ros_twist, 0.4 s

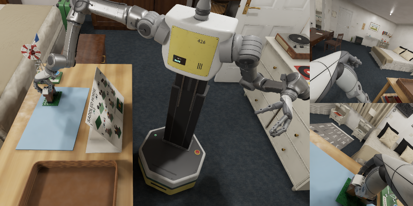R 378 -765 125, 0 -1 -100, 48 -88 1, 31, tips 15 27 134, 25 74 135, 7 74 135, -11 47 60. L 248 404 359, 50 -63 -59, -81 -59 -6, 104, tips 9 10 133, 25 -112 135, 6 -113 135, -11 -113 131. Camera 1012 177 1066, -65 -24 -72, -41 91 7

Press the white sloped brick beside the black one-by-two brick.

right_twist: {linear: {x: -0.049, y: 0.003, z: 0.100}, angular: {x: -0.17, y: -0.05, z: 0.11}}
right_gripper: {position: 0.057}
right_thumb: {thumb_x: -0.007, thumb_y: -0.033, thumb_z: 0.000}
right_index: {index_x: 0.001, index_y: 0.034, index_z: 0.000}
right_middle: {middle_x: 0.000, middle_y: 0.033, middle_z: 0.000}
right_ring: {ring_x: 0.000, ring_y: -0.007, ring_z: 0.021}
left_twist: {linear: {x: 0.001, y: 0.000, z: 0.000}, angular: {x: 0.00, y: 0.00, z: 0.00}}
left_gripper: {position: 0.104}
left_thumb: {thumb_x: 0.000, thumb_y: 0.000, thumb_z: 0.000}
left_index: {index_x: 0.000, index_y: 0.000, index_z: 0.000}
left_middle: {middle_x: 0.000, middle_y: 0.000, middle_z: 0.000}
left_ring: {ring_x: 0.000, ring_y: 0.000, ring_z: 0.000}
